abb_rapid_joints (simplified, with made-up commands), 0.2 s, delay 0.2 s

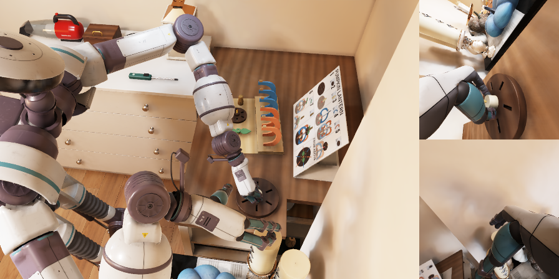R joints 68 48 -12 136 45 -106 104, 635 -257 525, 53 53 -66, 69 -72 -2, 119, tips 21 -14 152, 30 130 154, 6 130 155. L joints 106 41 -120 107 19 -25 25, 711 56 42, 55 9 -83, -18 98 -1, 16, tips 21 -32 153, 23 -83 155, 9 -55 80. Torso joints 503. Base. Camera 574 -627 1253, -4 62 -79, 100 3 -3
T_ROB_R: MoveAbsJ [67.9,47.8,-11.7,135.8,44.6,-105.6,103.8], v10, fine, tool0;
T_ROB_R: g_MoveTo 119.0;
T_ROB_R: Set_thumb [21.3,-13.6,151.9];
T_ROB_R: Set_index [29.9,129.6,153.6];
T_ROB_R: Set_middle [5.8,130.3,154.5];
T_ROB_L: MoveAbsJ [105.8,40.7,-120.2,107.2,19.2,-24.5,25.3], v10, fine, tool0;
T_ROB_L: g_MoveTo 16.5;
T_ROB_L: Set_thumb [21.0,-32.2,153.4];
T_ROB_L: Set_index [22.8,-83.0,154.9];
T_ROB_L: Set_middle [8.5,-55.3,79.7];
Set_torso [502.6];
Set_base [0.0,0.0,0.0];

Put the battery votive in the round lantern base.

T_ROB_R: Set_thumb [21.2,-13.5,151.9];
T_ROB_R: Set_index [30.0,129.5,153.6];
T_ROB_R: Set_middle [5.7,130.2,154.5];
T_ROB_L: MoveAbsJ [106.1,40.6,-120.5,107.0,19.8,-24.0,25.3], v10, fine, tool0;
T_ROB_L: g_MoveTo 15.0;
T_ROB_L: Set_index [22.8,-83.0,155.0];
T_ROB_L: Set_middle [8.5,-55.3,79.3];
